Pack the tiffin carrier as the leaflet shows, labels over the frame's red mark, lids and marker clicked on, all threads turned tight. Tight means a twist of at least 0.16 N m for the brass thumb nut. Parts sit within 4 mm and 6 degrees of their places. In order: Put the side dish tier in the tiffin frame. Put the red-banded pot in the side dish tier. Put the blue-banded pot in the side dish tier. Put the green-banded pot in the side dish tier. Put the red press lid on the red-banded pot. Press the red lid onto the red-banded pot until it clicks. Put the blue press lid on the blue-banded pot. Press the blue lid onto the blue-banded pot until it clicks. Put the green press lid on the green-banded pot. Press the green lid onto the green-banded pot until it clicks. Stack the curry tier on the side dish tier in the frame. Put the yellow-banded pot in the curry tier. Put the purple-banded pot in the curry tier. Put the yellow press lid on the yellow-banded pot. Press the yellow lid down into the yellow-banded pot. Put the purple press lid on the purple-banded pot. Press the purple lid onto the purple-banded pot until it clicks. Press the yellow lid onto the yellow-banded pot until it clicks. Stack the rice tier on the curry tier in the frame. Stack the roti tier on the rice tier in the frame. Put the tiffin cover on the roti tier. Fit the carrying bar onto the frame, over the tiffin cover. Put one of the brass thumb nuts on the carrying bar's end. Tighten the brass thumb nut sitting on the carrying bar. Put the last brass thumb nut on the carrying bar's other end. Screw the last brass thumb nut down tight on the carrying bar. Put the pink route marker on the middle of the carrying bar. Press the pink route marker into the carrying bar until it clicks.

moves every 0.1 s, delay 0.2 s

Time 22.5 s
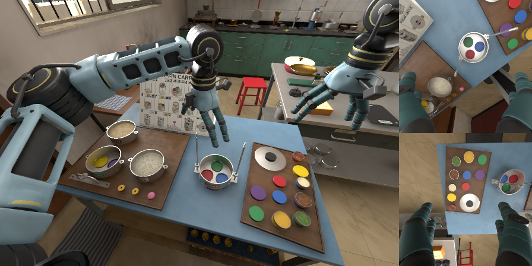C544 R581560330500600500403500524112t519434631i519566631m481566631r481434631e604518258 L499575339500600500555500417112t519586619i519413618m481415619r481586619e431537314 E514544

L422494503
L425495503
L430495502
L443496502
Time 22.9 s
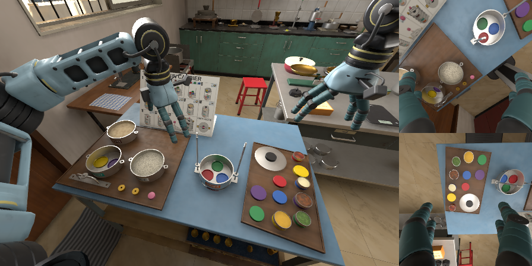C544 R581560330500600500403500524112t519434631i519566631m481566631r481434631e604518258 L472573341501600501555500417112t519586619i519413618m481415619r481586619e409538306 E514544

L459497501
L477498500
hold
hold
